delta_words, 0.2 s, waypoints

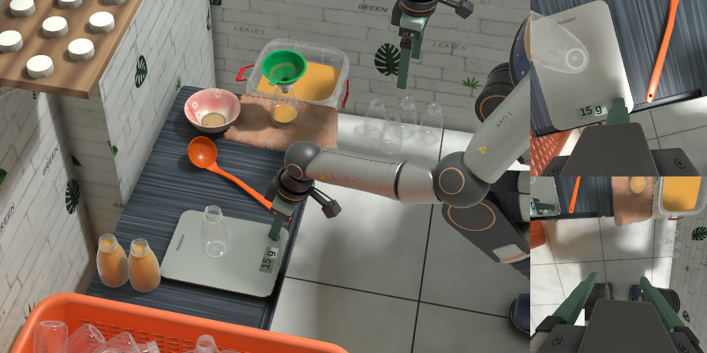R 254 1089 1254, 0 100 0, 38 0 93, 80. L 2 1334 1059, -22 97 9, 41 1 91, 0. Camera 1647, -1 74 67, 100 1 0

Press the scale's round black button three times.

L right 2 down 8 near 1 open 1
